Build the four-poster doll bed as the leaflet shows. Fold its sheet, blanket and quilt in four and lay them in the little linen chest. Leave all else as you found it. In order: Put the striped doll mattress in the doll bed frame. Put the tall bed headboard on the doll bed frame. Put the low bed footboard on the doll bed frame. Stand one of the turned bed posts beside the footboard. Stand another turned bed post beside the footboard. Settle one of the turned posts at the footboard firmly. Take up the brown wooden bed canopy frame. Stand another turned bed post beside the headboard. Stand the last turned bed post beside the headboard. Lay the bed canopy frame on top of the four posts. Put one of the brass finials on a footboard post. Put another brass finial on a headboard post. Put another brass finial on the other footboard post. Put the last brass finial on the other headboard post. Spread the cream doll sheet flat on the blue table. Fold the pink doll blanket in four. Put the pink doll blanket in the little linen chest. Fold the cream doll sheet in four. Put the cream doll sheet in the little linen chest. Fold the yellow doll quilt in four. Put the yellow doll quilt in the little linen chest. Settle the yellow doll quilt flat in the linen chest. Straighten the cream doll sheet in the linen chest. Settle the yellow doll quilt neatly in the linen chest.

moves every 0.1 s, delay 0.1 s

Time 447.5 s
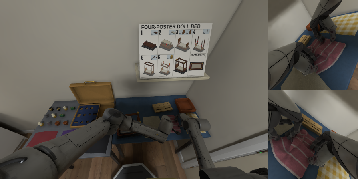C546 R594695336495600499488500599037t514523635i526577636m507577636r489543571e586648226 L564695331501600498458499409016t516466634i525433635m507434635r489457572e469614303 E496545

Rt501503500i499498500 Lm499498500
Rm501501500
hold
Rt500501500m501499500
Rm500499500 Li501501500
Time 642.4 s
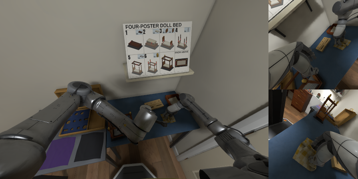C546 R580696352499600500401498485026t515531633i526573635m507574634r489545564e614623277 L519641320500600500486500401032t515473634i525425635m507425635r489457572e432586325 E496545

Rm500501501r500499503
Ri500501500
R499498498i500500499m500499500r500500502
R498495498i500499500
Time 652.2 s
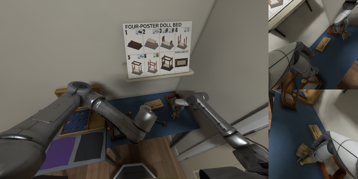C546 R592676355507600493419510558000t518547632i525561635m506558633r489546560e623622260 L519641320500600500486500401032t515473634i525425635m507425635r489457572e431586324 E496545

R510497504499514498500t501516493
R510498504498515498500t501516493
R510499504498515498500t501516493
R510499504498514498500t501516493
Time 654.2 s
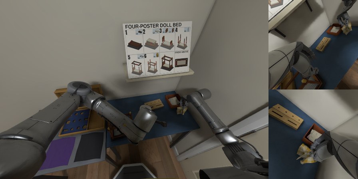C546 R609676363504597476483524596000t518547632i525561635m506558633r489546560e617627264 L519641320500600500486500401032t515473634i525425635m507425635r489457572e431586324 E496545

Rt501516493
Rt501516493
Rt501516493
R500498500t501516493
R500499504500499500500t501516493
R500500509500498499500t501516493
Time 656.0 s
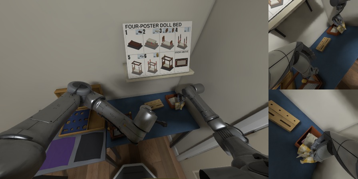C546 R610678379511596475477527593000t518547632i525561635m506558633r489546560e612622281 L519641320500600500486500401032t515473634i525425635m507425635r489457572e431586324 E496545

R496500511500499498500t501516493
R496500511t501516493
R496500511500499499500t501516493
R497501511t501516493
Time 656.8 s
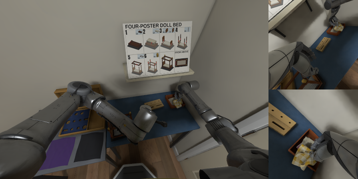C546 R608680389514596475476528593000t518547632i525561635m506558633r489546560e606619291 L519641320500600500486500401032t515473634i525425635m507425635r489457572e431586324 E496545

R497504509503500500500t501516493
R497505508504500501500t501516493
R498506508504500501500t501516493
R498505508504500501500t501516493
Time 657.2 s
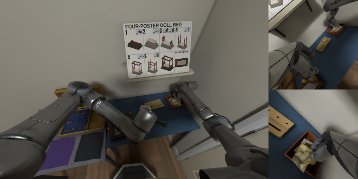C546 R607683393513597479475524594000t518547632i525561635m506558633r489546560e604619294 L519641320500600500486500401032t515473634i525425635m507425635r489457572e431586324 E496545

R497505508505500501500t501516493
R497504508505499501500t501516493
R497503508505499501500t501516493
R498502507504500501500t501516493
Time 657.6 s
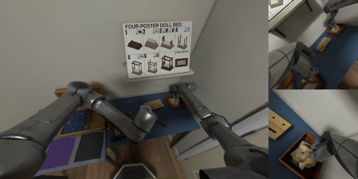C546 R607686397511598485474518595000t518547632i525561635m506558633r489546560e602619295 L519641320500600500486500401032t515473634i525425635m507425635r489457572e431586324 E496545

R498501503t501516493
Rt501516493
Rt501516493
Rt501516493
R499498498502500500500t501515493m500494497
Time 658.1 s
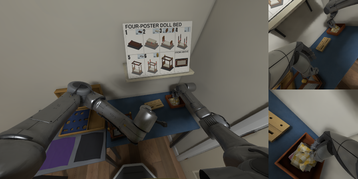C546 R606686398511599486474516595000t518547632i525561635m506558633r489546560e601619295 L519641320500600500486500401032t515473634i525425635m507425635r489457572e431586324 E496545

R499498498505501501500t500508497i499494498m501498499r500499503
R500498498508502502500t499497500i500499499m501503501r500499507
R500498498509502503500t498488502i500506500m501509502r500500508
R500499498509502504500t498490502i500503500m500505502r500499506
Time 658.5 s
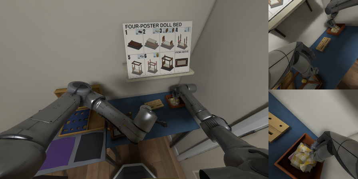C546 R606686398509599494475508597000t518545633i525561635m507560634r489545565e603623290 L519641320500600500486500401032t515473634i525425635m507425635r489457572e431586324 E496545

R499499499507502503500t498490502i501506501m500506501r500498505
R499499499506502502500t499496500i500502500m500502500
R499498499505502502500t499495500i500505500m500505500
R499498498504502503500t500499500i500501500m500501500
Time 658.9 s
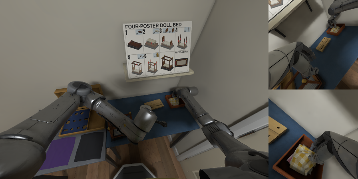C546 R606686399505600503478498598017t516534634i525567635m507567635r489543571e603625286 L519641320500600500486500401032t515473634i525425635m507425635r489457572e431586324 E496545

R499496499t499497500i500504500m500504500
Rt499494500i500506500m500506500
Rt499491500i500509500m500509500
R499498499t498490500i500510500m500510500
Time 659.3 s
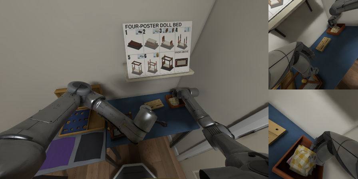C546 R606686399502600506480495598029t515528634i525573635m507573635r489543571e603626285 L519641320500600500486500401032t515473634i525425635m507425635r489457572e431586324 E496545

Rt499492500i500508500m500508500
hold
hold
R499495499t500501500i500499500m500499500
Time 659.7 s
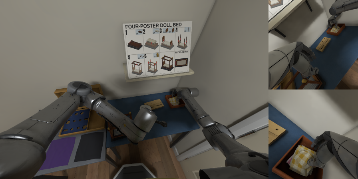C546 R606685399502600506480495598047t513519634i525582635m507583635r489543571e603626285 L519641320500600500486500401032t515473634i525425635m507425635r489457572e431586324 E496545

R499492499499500500500t501504500m500498500
R497492498498499500500t500503500i500500501m500499500
R494494497498499500500t501507499i500498500m500498499r500500499
R492496497498499500500t500501500i500499500m500499500r499500500
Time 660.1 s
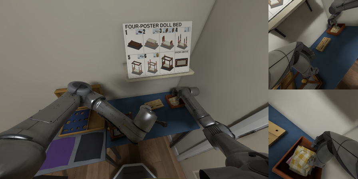C546 R606683399502600504479497598043t514522634i525582636m507581635r489543571e604625285 L519641320500600500486500401032t515473634i525425635m507425635r489457572e431586324 E496545

R491498497498499500500t501503500i500496500m500496500r499500500
R492500497498499500500t500503500i500493500m500493500r500500501
R493503497t501504500i500490500m500490500r501500500
R495505498499500500500t501504500i500494500m500496500
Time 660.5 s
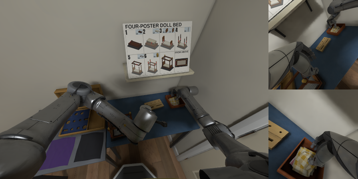C546 R603684398502600501478499597032t515527634i525575636m507575635r489543572e603625286 L519641320500600500486500401032t515473634i525425635m507425635r489457572e431586324 E496545

R496506498t501503500i500495500m500496500
R498506499t501504500
R499507498t500501500m500499500
R499507499t500506499i500496499m500497499r500500498
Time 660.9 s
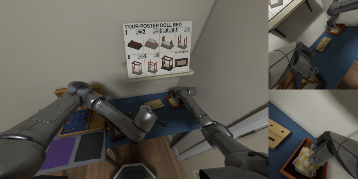C546 R602687398502600501478500598022t515531634i525569636m507570635r490543571e602626286 L519641320500600500486500401032t515473634i525425635m507425635r489457572e431586324 E496545

R499507499t500501500i500499500m500499500r499500500
R499506499t500502500i500498500m500499500
R499506498t500499501i500502501m500501501r500500501
Ri500502500
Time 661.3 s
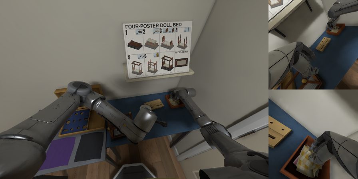C546 R602690398502600501478500597018t516533634i526567635m507568635r489543571e601626287 L519641320500600500486500401032t515473634i525425635m507425635r489457572e431586324 E496545

hold
hold
R499499499
R499500499
R499501499
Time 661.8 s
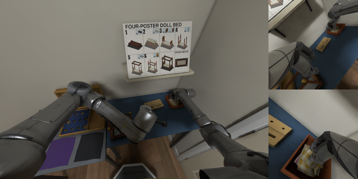C546 R602691397502600501478500598020t516533635i526569635m507569635r489543571e601627287 L519641320500600500486500401032t515473634i525425635m507425635r489457572e431586324 E496545

hold
R499500499
Rt500499500i500501500m500501500
hold
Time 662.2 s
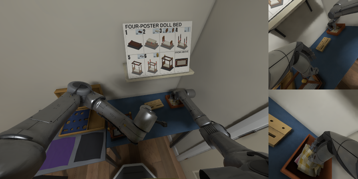C546 R602692397502600501478500598020t516533635i526569635m507569635r489543571e600627287 L519641320500600500486500401032t515473634i525425635m507425635r489457572e431586324 E496545

R500498498
R500498497t500498500i500502500m500502500
R500498496t500499500i500501500m500501500
Rt500497500i500503500m500503500
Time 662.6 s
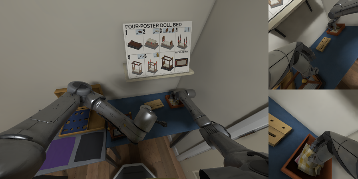C546 R602692397502600501478500598024t515531635i525571635m507571635r489543571e601627286 L519641320500600500486500401032t515473634i525425635m507425635r489457572e431586324 E496545

R500499497t500499500i500501500m500501500
Rt499496500i500504500m500503500
R499499497t500499500i500501500m500501500
R499498497t499496499i500504500m500503500
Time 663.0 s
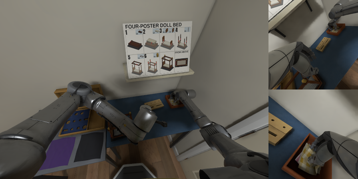C546 R602692396502600501478500598030t515528635i525574635m507574635r489543571e601627285 L519641320500600500486500401032t515473634i525425635m507425635r489457572e431586324 E496545

R500498497t500499500i500501500m500501500
R500498497t499496500i500504500m500504500
R500499497t500499500i500501500m500501500
R499499497t499496500i500504500m500504500
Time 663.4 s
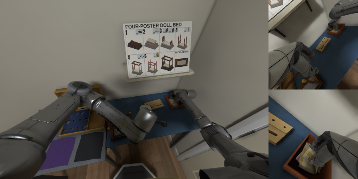C546 R602692395502600501478500598036t514525634i525577635m507577636r489543571e601627285 L519641320500600500486500401032t515473634i525425635m507425635r489457572e431586324 E496545

R499498497t500499500i500501500m500501500
R499498497t499496500i500504500m500504500
R500499497
Rt500498500
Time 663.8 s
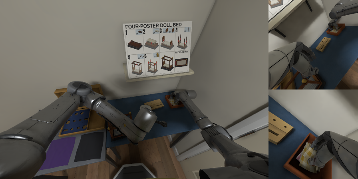C546 R602692395502600501478500598043t514521634i525580635m507580636r489543571e602628284 L519641320500600500486500401032t515473634i525425635m507425635r489457572e431586324 E496545

hold
hold
R499495499
R499492499
R499491499
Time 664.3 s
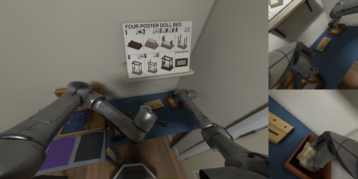C546 R602691395502600501478500598044t514521634i526581635m507581636r489543571e602628284 L519641320500600500486500401032t515473634i525425635m507425635r489457572e431586324 E496545

R499492499t501503500i500499500m500498500
R499494500i500499500m500499500
R499496502t501507499i500498500m500497499r500500499
R498497504t500502500i500499500m500498500r500500501
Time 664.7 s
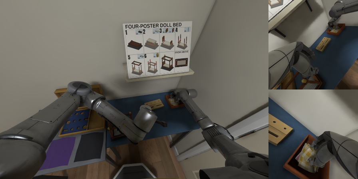C546 R602689395502600501478500598039t514525634i525580635m507579635r489543571e603627284 L519641320500600500486500401032t515473634i525425635m507425635r489457572e431586324 E496545

R497498505t501503500i500496500m500495500
R497498504t500503500i500493500
R498498504t501504500m500495500
R499500502t501504500i500495500m500495500r500500499
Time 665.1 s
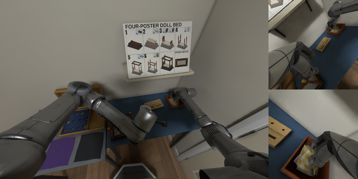C546 R602688397502600500478500598029t515529634i525573635m507574635r489543572e602626286 L519641320500600500486500401032t515473634i525425635m507425635r489457572e431586324 E496545

R499502500t501503500i500496500m500495500
R499505499i500499500m500499500
R499505499t500506499i500497500m500497499r500500497
R499505499t500501500i500499500m500499500r500500501
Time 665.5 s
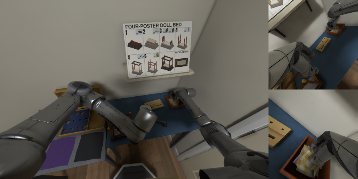C546 R602691398502600500478500598021t516533634i526570635m507570635r489543570e601626287 L519641320500600500486500401032t515473634i525425635m507425635r489457572e431586324 E496545

R499504499t500502500i500498500m500498500r500500501
R499502499t500498500i500500501m500500501
Rt500499500i500501500
Ri500501500
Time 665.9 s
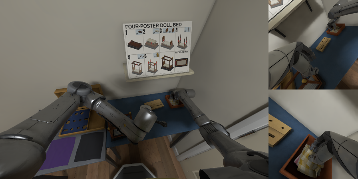C546 R602692398502600501478500598020t516533634i525569635m507569636r489543571e600626287 L519641320500600500486500401032t515473634i525425635m507425635r489457572e431586324 E496545

R499499498
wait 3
R499499499
R499500499
hold
R499500499
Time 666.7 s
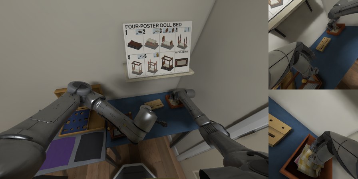C546 R602692398502600501478500598020t516533634i525569635m507569636r489543571e600626287 L519641320500600500486500401032t515473634i525425635m507425635r489457572e431586324 E496545

R499500499
Ri501500500
R499500499
hold
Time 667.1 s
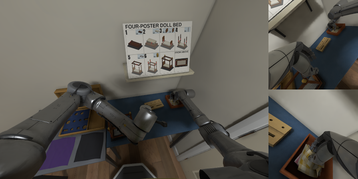C546 R602693398502600501478500598019t516533634i526568635m507568635r489543571e600626288 L519641320500600500486500401032t515473634i525425635m507425635r489457572e431586324 E496545

R499500499m500500499
Ri500501500
R499500498t500499501
Rm500501500
Ri500501500
R499500499
hold
R499500498t500498500i499503501m500502501
Rt500497500
R500500497t499496500i500505501m500504501
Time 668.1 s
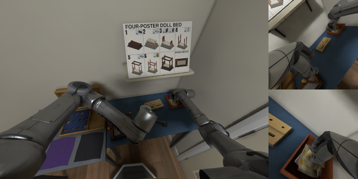C546 R602693398502600501478500598021t516532634i525569635m507570635r489543571e600626288 L519641320500600500486500401032t515473634i525425635m507425635r489457572e432586324 E496545

R500501497t499495500
R500501496t499495500i501505500m500504500
R500501496501500500500t499495500i500505500m500504500
Rt499495500i500505500m500504500
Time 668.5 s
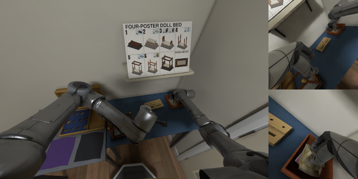C546 R602693397502600501478500598028t515528634i525573635m507573635r489543571e600627287 L519641320500600500486500401032t515473634i525425635m507425635r489457572e432586325 E496545

R500501497i500505500m500504500
R500501497t499494500i501506500m500505500
R500500497t499494500i501505501
R500500497t499493500i501506501m500504501
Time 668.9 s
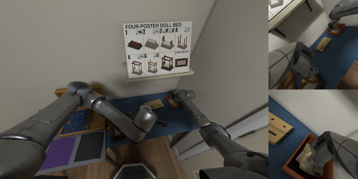C546 R602693397502600502478499597036t514525634i526578635m507578635r489543571e601627286 L519641320500600500486500401032t515473634i525425635m507425635r489457572e432586325 E496545

R500500497
R500500497t499494500i500504500m500503500
R500500496m500503500
Rt499495500i499503500m500504500
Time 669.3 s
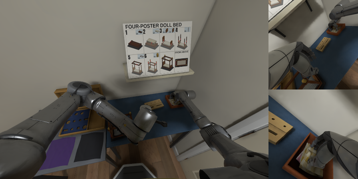C546 R602693396502600502478499597046t514519634i526582636m507581635r489543571e601628285 L519641320500600500486500401032t515473634i525425635m507425635r489457572e431586324 E496545

R500500496t500499500i500501500m500502500
Rt500506500i500496500m500497500r500500499
Rt501511499i500494499m500494499r500500497
Rt501509499r500500497
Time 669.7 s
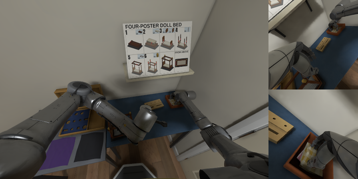C546 R602693395502600502478499598045t514521634i526582636m507581635r489543571e601628284 L519641320500600500486500401032t515473634i525425635m507425635r489457572e431586324 E496545

Rt500507499i499496499m500496499r500500497
R499500499t500502500i500498500m500498500r500500497
Rt499500501m500499501r500500497
Rt499499501r500501498
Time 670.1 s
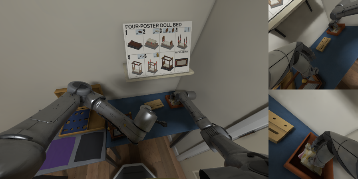C546 R602693395502600502478499598034t515527633i525578635m507577634r489543566e601628284 L519641320500600500486500401032t515473634i525425635m507425635r489457572e431586324 E496545

hold
Rt499499500r500501500
Rt499496500i500501500m500502500r500500503
Rt499494500i500503500m500505500r500499505
Rt499494500i500504500r500499506
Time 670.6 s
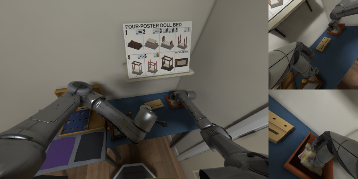C546 R602693395502600502478499598037t514525634i526578635m507577635r489544567e601628284 L519641320500600500486500401032t515473634i525425635m507425635r489457572e431586324 E496545

Rt499495501i500504501m500505501
hold
Rt499496500i500503501m500505501
R499500498
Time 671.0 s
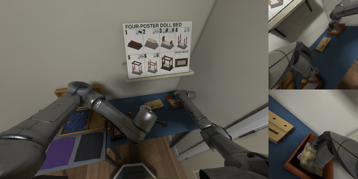C546 R602693395502600502478499598047t513519634i525582636m507582635r489543572e601628284 L519641320500600500486500401032t515473634i525425635m507425635r489457572e431586325 E496545

Ri500502500
hold
Rt500498500i500503500m500503501
Rt500499500
Ri500504499m500505500
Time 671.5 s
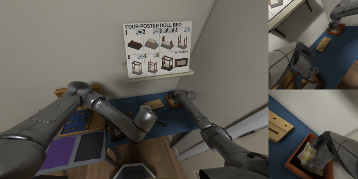C546 R602693395502600502478499598053t513516634i525585636m507585635r489543572e601628284 L519641320500600500486500401032t515473634i525425635m507425635r489457572e431586325 E496545

R500500498
hold
Ri501501500
hold
Ri500500501
Ri500499501m500501501
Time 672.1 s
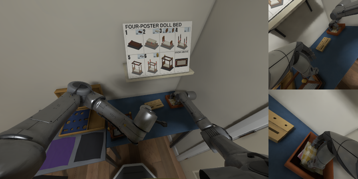C546 R603693395502600502478499598055t513516634i526587635m507587635r489543572e602628284 L519641320500600500486500401032t515473634i525425635m507425635r489457572e431586325 E496545

Rt500504500m500500501r500500499
Rt500508500i500496500m500497500r500500497
R499497499t501509499i499496499m500496499
R499493499t500506499r500500497
R499489499t500502500i500497500m500497500r500500497
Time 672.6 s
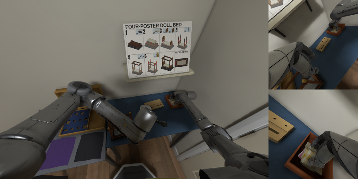C546 R603693394502600502478499597043t514524633i525583635m507583634r489543568e602628283 L519641320500600500486500401032t515473634i525425635m507425635r489457572e431586324 E496545

R499486499499500500500r500500497
R499485499t499493501i501501501m500501501r500500504
R499485500t499492500i500504500m500504500
R499487499t499493500m500504500
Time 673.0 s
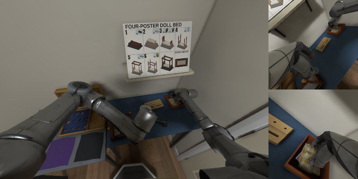C546 R602687395502600501478500598048t513519634i526584636m507584635r489543570e603627283 L519641320500600500486500401032t515473634i525425635m507425635r489457572e431586324 E496545

Rm500502500
hold
hold
R499499502499501500500t501503500i500498500m500498500
R500499504497501499500t501507500i500494500m500495500
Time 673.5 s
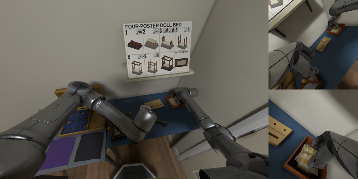C546 R602686394502600501478500598053t513516634i525586635m507586635r489543571e604627283 L519641320500600500486500401032t515473634i525425635m507425635r489457572e431586324 E496545

R500499506496501499500t502510500i500491500m500492500
R500500506496502499500t502511500i500490500m500490500
R499500506496502499500t502510500i500490500m500489500
R499501505496502499500t501509500i500489500m500489500
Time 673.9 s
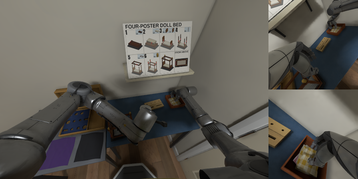C546 R603686397503600495480505598031t515528634i525575635m507575635r489543571e602624289 L519641320500600500486500401032t515473634i525425635m507425635r489457572e431586324 E496545

R500502503t500501500i500499500m500499500
R500504501t500505498i500497499m500498499r500500497
R500504500t500500501i500497500m500497500r500500501
R499504500t500502500r500500501
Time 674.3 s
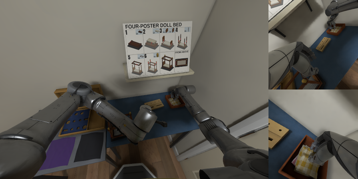C546 R603688398503600492482509598018t516534633i526569635m507569635r489544570e600623292 L519641320500600500486500401032t515473634i525425635m507425635r489457572e431586324 E496545

R499505499t499498500i500501500m500501500
R499506499t500505498i500498499m500498499r500500499
R499505499t500500501i500499500m500499500r500500499
R499504499t500499500i500501500m500500501r500499500
